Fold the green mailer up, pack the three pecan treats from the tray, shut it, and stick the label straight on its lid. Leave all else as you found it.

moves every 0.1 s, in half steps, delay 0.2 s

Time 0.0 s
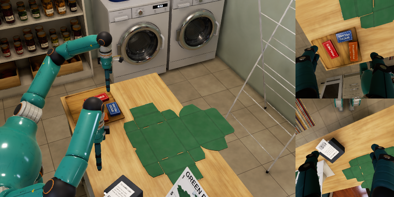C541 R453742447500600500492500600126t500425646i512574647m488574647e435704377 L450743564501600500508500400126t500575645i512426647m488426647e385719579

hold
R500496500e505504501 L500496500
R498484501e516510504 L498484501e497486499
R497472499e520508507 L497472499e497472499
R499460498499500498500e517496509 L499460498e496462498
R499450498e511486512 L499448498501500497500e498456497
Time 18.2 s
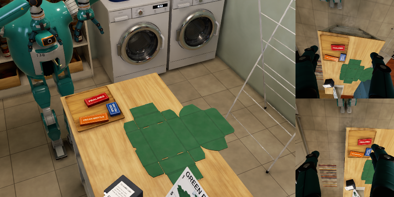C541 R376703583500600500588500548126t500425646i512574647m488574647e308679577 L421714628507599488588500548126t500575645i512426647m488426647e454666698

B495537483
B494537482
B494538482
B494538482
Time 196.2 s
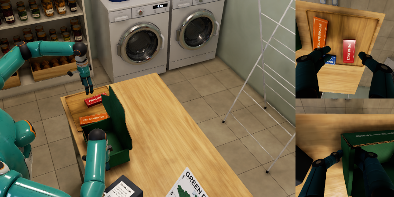C541 R452787466503598522456481588003t500490645i512510646m488510646e448736378 L420764576501600500453501588070t500544646i512457647m488458647e345715584

R499506498t500509496i500493497m500493497 L520518514502500499500
Rt500499500i500501500m500501500 L506506503
Rt500498500i500502500m500502500
Rt500497500i500503500m500503500
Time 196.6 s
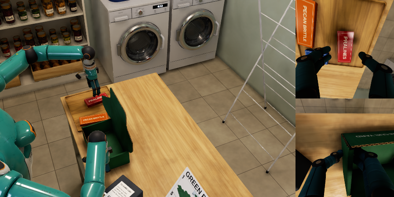C541 R452789466503598521456482588004t500489645i512511646m488510646e448738378 L426774583500600500451500587070t500544646i512457647m488458647e351718582

Rt500497500i500504500m500504500
Rt500487499i500512500m500512500
Rt500485500i500514500m500514500
hold
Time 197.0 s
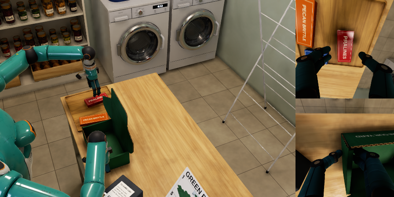C541 R452789466503598521456482588011t500486645i512514646m488514646e448738378 L426774583500600500451500587070t500544646i512457647m488458647e351718582

hold
hold
hold
R500496500
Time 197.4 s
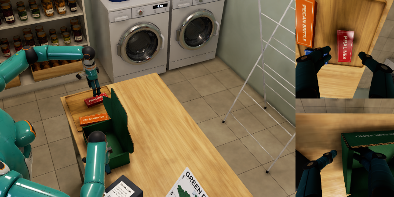C541 R452789466503598522456482588038t500471645i512527646m488527646e447738378 L426774583500600500451500587070t500544646i512457647m488458647e351718582

R500474500
R501446502
R501416502500498500500 L500500500
R501398497500492500500t500504500i500497500m500497500
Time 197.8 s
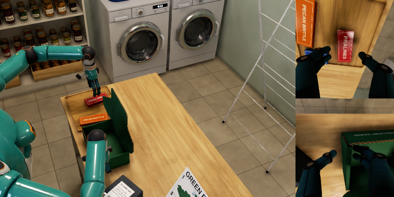C541 R452785466503598521456482588040t500471646i512528646m488528646e448736378 L426774583500600500451500587070t500544646i512457647m488458647e351718582

R509406488495470496500t500505500i500496500m500496500
R519426480490448490500t500505500m500496500
R524442477486436487500t500504500i500496500m500496500
R526446473485428486500t500503499i500499500m500499500
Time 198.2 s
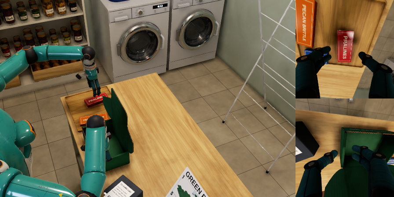C541 R454765464503598520442486580033t500474645i512525646m488525646e450726379 L426774583500600500451500587070t500544646i512457647m488458647e351718582

R525448472485426486500t500513496i500491498m500491498
R525448472485426486500t500503499i500499500m500499500
R526450473485426486500t500510497i500492498m500492498e497450495
R526450473485426486500t500494502i500502501m500502501e493440488
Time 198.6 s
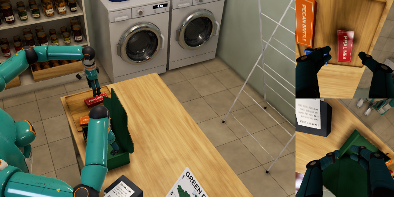C541 R460752457506599510406502533018t500484643i512519645m488519645e451715379 L426774583500600500451500587070t500544646i512457647m488458647e351718582

R519460477488440486500e493456488
R513474483492458491500
R508486491495478496500
hold
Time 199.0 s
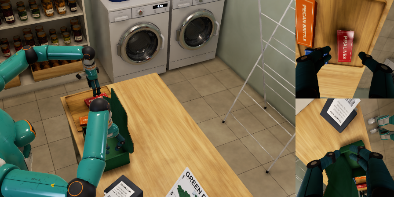C541 R464744453512599506401512492023t500480645i512520646m488520646e450707378 L426774583500600500451500587070t500544646i512457647m488458647e351718582

hold
hold
hold
L504514502500498500500
L506530506
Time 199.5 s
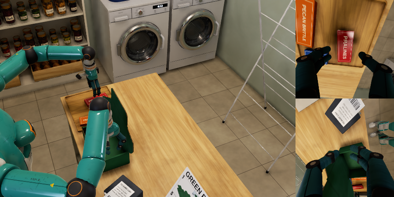C541 R465743452513599505402513486025t500478645i512521646m488520646e450706377 L426774583500600500451500587070t500544646i512457647m488458647e351718582

L507548508500498500500
L508556509500496500500
L507552505
L503538501
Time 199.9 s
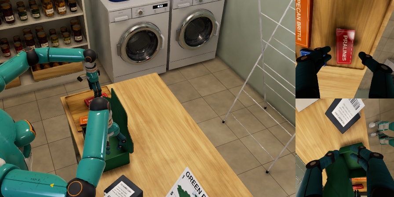C541 R465743452513599505402513486025t500478645i512521646m488520646e450706377 L427782585500600500449500586070t500544646i512457647m488458647e352723581

L500530500
L498526501t500496500i500504500m500503500
L500520500t500497500i500503500
L500512500t500491499i500507500m500507500
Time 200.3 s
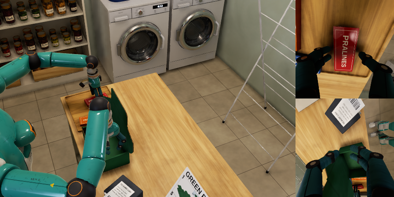C541 R465743452513599505402513486025t500478645i512521646m488520646e450706377 L428789585500600500449500586070t500544646i512457647m488458647e353726580

Lt500494500i500506500m500506500
Lt500488500i500512500m500512500
Lt500488500i500512500m500512500
Lt500494499i500504499m500504499
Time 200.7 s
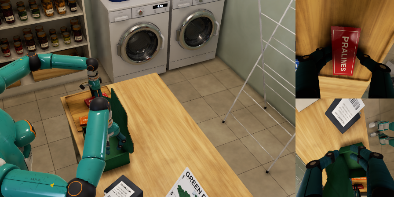C541 R465743452513599505402513486025t500478645i512521646m488520646e450706377 L428792585500600500449500586057t500537645i512463647m488463647e353727580

Lt500486496i500509498m500509498
Lt500477493i500516496m500516496
Lm500517496
L500498500t500477494i500519496m500519496
L500488500
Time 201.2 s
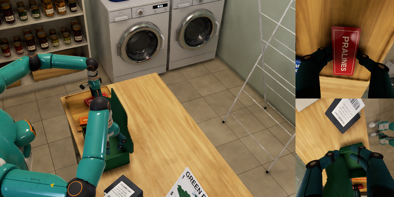C541 R465743452513599505402513486025t500478645i512521646m488520646e450706377 L427792585500600500449500586052t500534645i512465647m488465647e353727580

L500474500
L502452499
L502438499
R500500500 L500456500
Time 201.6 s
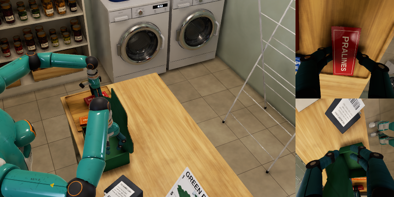C541 R465743452513599505402513486025t500478645i512521646m488520646e450706377 L427789585500600500449500586052t500534645i512465647m488465647e353726580

L500486500
L500498500
hold
hold
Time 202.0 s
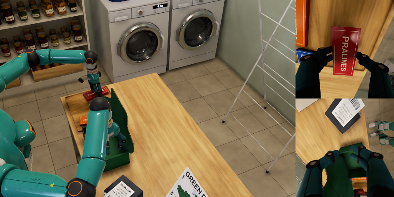C541 R465743452513599505402513486025t500478645i512521646m488520646e450706377 L427781585500600500449500586052t500534645i512465647m488465647e352722581

hold
L489478493t500467488i500527493m500527493
L478454482t500464485i500530491m500530491
L470434464t500463485
L464430442500502500500i500531491m500531491e472462511
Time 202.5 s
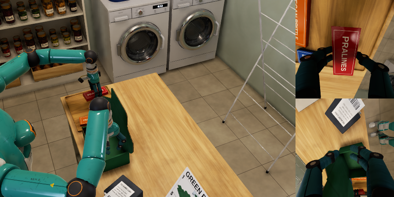C541 R465743452513599505402513486025t500478645i512521646m488520646e450706377 L427779584500600500449500586052t500534645i512465647m488465647e352721581

L472452415500504500500e485474506
L484484392498504501500e508494498
L490498379499504503500
L494498377498506501500
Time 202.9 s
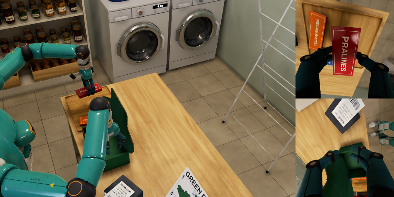C541 R465743452513599505402513486025t500478645i512521646m488520646e450706377 L420766569501600501450500587051t500533645i512465647m488465647e347715583

L505498377498506501500
L519500381498504501500
L532500383498504501500
L542500384500506500500
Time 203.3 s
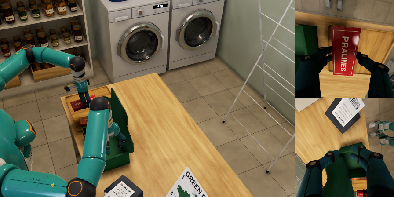C541 R465743452513599505402513486025t500478645i512521646m488520646e450706377 L420766542500600500454500589051t500533645i512465647m488465647e358718579

L544498385500506500500e590502439
L546500388497506499500
L560500408497506499500
L573502435500504500500
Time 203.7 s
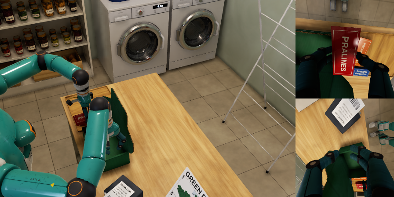C541 R465743452513599505402513486025t500478645i512521646m488520646e450706377 L428766520500600500457499590051t500533645i512465647m488465647e373719570

L573522467500504500500
L562548492
L536572502
L511584503
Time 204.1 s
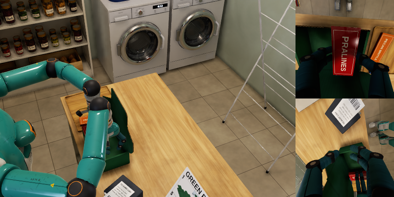C541 R465743452513599505402513486025t500478645i512521646m488520646e450706377 L442768505499600500460500592051t500533645i512465647m488465647e388720555

L499574503
L499554503
L499538503
L498532501
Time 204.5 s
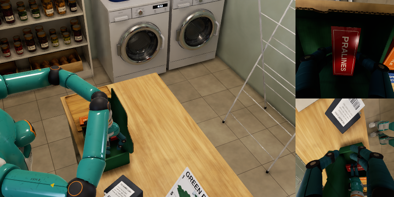C541 R465743452513599505402513486025t500478645i512521646m488520646e450706377 L447786505499600500460500592051t500533645i512465647m488465647e389730552

L500522500
L500514500t500472491i500524494m500524494
L500508500t500490498i500508499m500508499
Lt500501500i500499500m500499500
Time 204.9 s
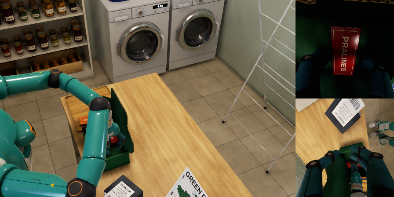C541 R465743452513599505402513486025t500478645i512521646m488520646e450706377 L447791505500600500460500592051t500533645i512465647m488465647e388732551

Lt500502500i500498500m500498500
Lt500503500i500497500m500497500
Lt500503500i500496500m500496500
Lt500507500i500495500m500495500
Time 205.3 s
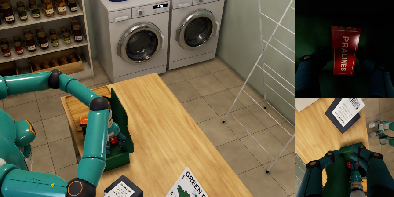C541 R465743452513599505402513486025t500478645i512521646m488520646e450706377 L447793505500600500460500592056t500536645i512463647m488463647e388733551

Lt500505500i500497500m500497500
hold
hold
L500496500t500502500i500498499m500498499
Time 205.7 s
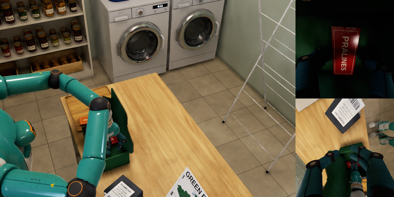C541 R465743452513599505402513486025t500478645i512521646m488520646e450706377 L447792505500600500460500592066t500542645i512459647m488459647e388733551

L500476500
L500452500m500499500
L500442500i500499500e504462507
L498440501502502499500
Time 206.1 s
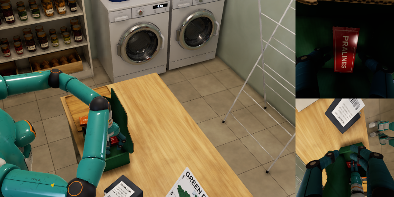C541 R465743452513599505402513486025t500478645i512521646m488520646e450706377 L447789505500600500460500592069t500544645i512457646m488457646e388732551

L487430501502508499500
L470422501500516500500
L443442510500532500500
L422474524501550502500
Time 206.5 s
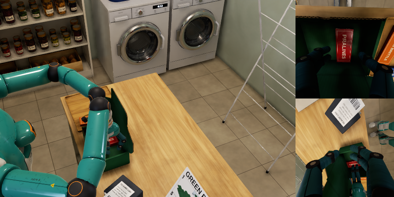C541 R465743452513599505402513486025t500478645i512521646m488520646e450706377 L445774505501600500464500593070t500544645i512457646m488457647e389724553

L426492556501558502500
L444498587500560500500
L456500604500562500500
L461500608501562502500
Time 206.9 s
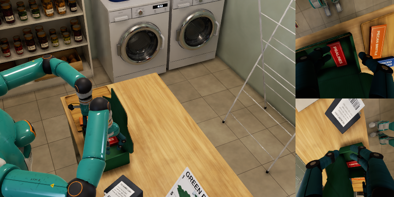C541 R465743452513599505402513486025t500478645i512521646m488520646e450706377 L430768514501600501501499600070t500544645i512457646m488457647e380720564

L461500605501560502500
L469502603502560499500
L505502594502560499500e456486520
L544500585503560501500e498490501
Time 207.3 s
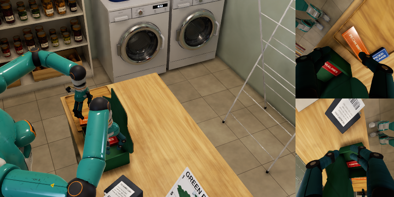C541 R465743452513599505402513486025t500478645i512521646m488520646e450706377 L421768537502600501546499589070t500544645i512457646m488457647e361718577

L571500579503562501500e527496487
L584504574502560499500e545502479
L589506571501554497500
L585518564502546499500
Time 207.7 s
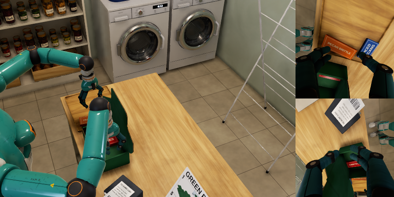C541 R465743452513599505402513486025t500478645i512521646m488520646e450706377 L431768556502600501580498560070t500544645i512457646m488457647e358717579

L567526544503528498500
L547530526503512498500
L525522511
hold
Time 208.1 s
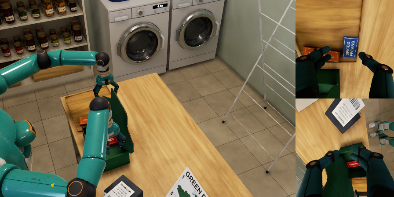C541 R465743452513599505402513486025t500478645i512521646m488520646e450706377 L447772568502600501593498536070t500544645i512457646m488457647e370718572

hold
hold
L505514504
L508528507500502500500
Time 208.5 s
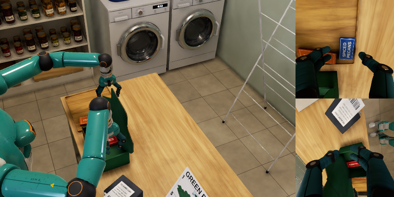C541 R465743452513599505402513486025t500478645i512521646m488520646e450706377 L449774569503600502594497535070t500544645i512457646m488457647e373719570

L511546507
L511556507
L506550503
L503538501
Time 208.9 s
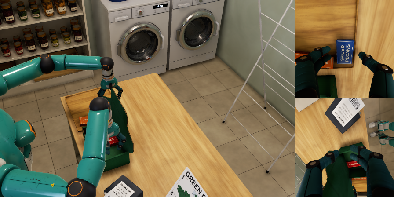C541 R465743452513599505402513486025t500478645i512521646m488520646e450706377 L451782570503600501594497534070t500544645i512457646m488457647e374722568

L500530500
L497528499t500496500i500504500m500504500
L492520498498500501500t500494500
L488512495498500504500t500497500m500503500
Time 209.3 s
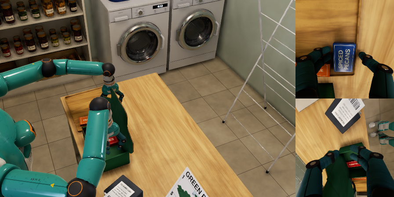C541 R465743452513599505402513486025t500478645i512521646m488520646e450706377 L452791570503600502594497534068t500543645i512457646m488458647e375728567

L492504498t500490500i500510500m500509500
Lt500488500i500512500m500512500
Lt500488500i500512500m500512500
L496506500t500498500i500501500m500501500
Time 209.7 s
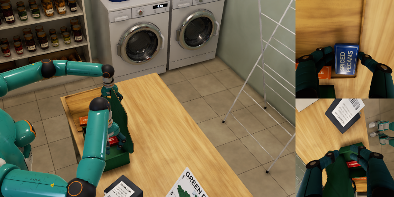C541 R465743452513599505402513486025t500478645i512521646m488520646e450706377 L450792570502600501594498534058t500539645i512464646m488464647e375728567

Lt500489498i500505499m500505498
Lt500480496i500511498m500511497
Lt500475494i500516496m500516496
L496504500
L496494500t500475494i500517496m500516496
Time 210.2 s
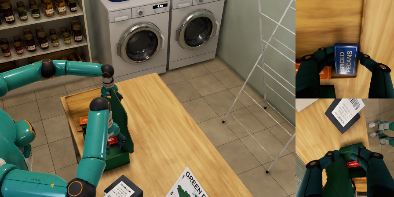C541 R465743452512599505402513486025t500478645i512521646m488520646e450706377 L450792570502600501594498534053t500538645i512467647m488468647e374728567

L496478500
L500452500
L502436499m500517496e500462504
L501456497
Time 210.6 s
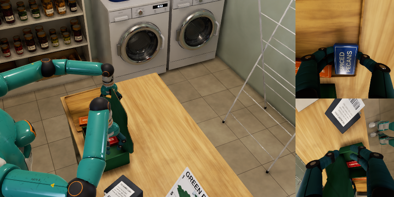C541 R465743452513599505402513486025t500478645i512521646m488520646e450706377 L450789570501600501594499534052t500537645i512467646m488468646e374727568

L500486500
hold
hold
L488476495t500472492i500520495m500520495
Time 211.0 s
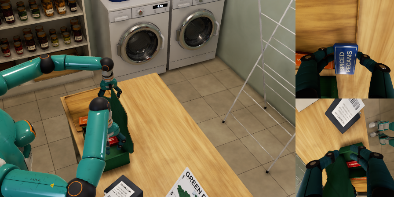C541 R465743452513599505402513486025t500478645i512521646m488520646e450706377 L450781570501600500594499534052t500537645i512467646m488468646e374722568

L474452487t500463487i500527492m500527492
L458434476500496500500t500462486i500528492m500528492
L443434461500488500500t500462486i500529491m500528491
L427454445500470500500
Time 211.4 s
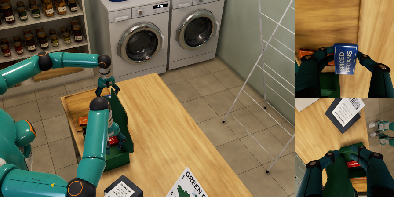C541 R465743452513599505402513486025t500478645i512521646m488520646e450706377 L446774568501600501594499535051t500536645i512467646m488468646e372720571

L417482432499454503500m500529491
L414498423499446503500e452494525
L420500417501444502500e464492518
L450500409498444501500
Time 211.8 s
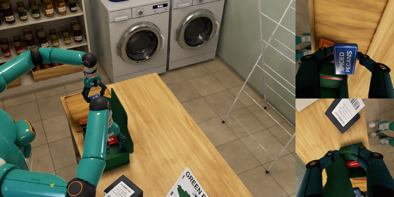C541 R465743452513599505402513486025t500478645i512521646m488520646e450706377 L430766555501600502582498557051t500536645i512467646m488468646e360716578

L487500401498442501500
L520500394499442503500
L536502390501444502500
L542502388500444500500
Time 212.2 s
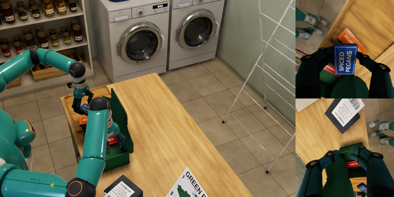C541 R465743452513599505402513486025t500478645i512521646m488520646e450706377 L422766535501600502550498587051t500536645i512467646m488468646e360716578

L545500389500444500500
L549498393500444500500
L556500396500442500500
L566500407502444499500
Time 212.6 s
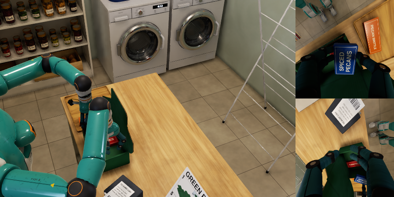C541 R465743452513599505402513486025t500478645i512521646m488520646e450706377 L432766510499600503510497599051t500536645i512467646m488468646e379718565

L570504413502448499500e561490405
L558526432499458498500
L540552456499470498500
L520574479
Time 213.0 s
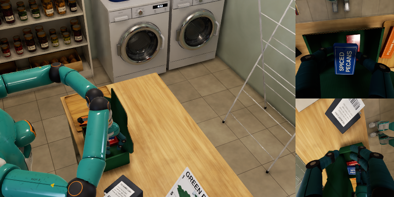C541 R465743452513599505402513486025t500478645i512521646m488520646e450706377 L446767490498600503470496595051t500536645i512467646m488468646e395718544

L506582494499496498500
L498570501
L498552501
L500538500
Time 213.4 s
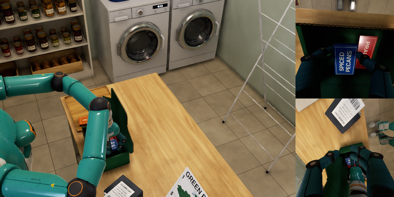C541 R465743452513599505402513486025t500478645i512521646m488520646e450706377 L450783486497600503460497592051t500536645i512467646m488468646e398725537

L500530500
L500520500
L500516500502500499500t500471491i500522494m500522494
Lt500490498i500508499m500508499
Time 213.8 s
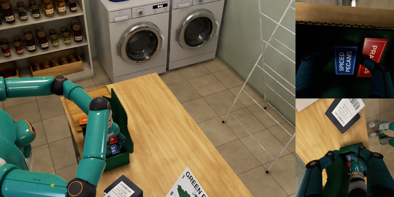C541 R465743452513599505402513486025t500478645i512521646m488520646e450706377 L450791486498600502460497592051t500536645i512467646m488468646e397731536

Lt500501500i500499500m500499500
Lt500502500i500498500m500498500
Lt500503500i500497500m500497500
Lt500503500i500496500m500496500
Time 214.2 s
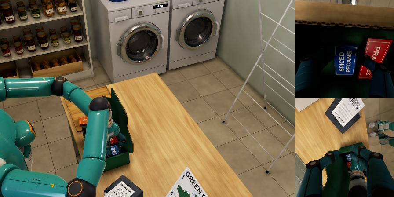C541 R465743452513599505402513486025t500478645i512521646m488520646e450706377 L450792486498600503460496592055t500538645i512466647m488466647e397731536

Lt500506500i500493500m500493500
Lt500506500i500495500
Lt500506500
Lt500504501
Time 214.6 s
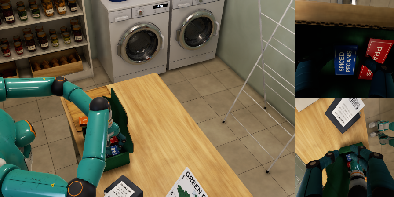C541 R465743452513599505402513486025t500478645i512521646m488520646e450706377 L450792486498600503460496592064t500542645i512460647m488461647e397731536

L500496500t500505501i500498500m500498500
L500476500
L501454502t500502500
L500442500t500499500
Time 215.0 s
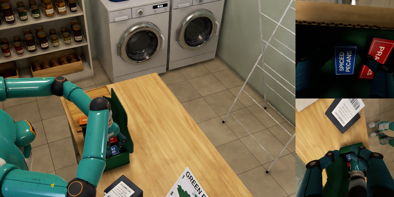C541 R465743452513599505402513486025t500478645i512521646m488520646e450706377 L450792486498600503460496592072t500547646i512458647m488458647e397731536

L498438501t500496500
L493432511e497458515
L486426529500502500500e490456531
L468450557498504501500e472474560
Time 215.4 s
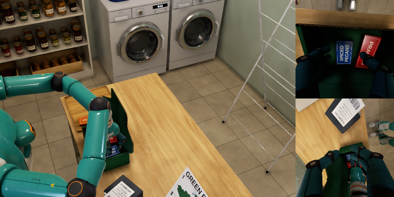C541 R465743452513599505402513486025t500478645i512521646m488520646e450706377 L450779487498600503460496592072t500546646i512458647m488457647e397725537

L451482583498504501500
L444496599497504499500
L441498603497504499500
L442498600498504501500
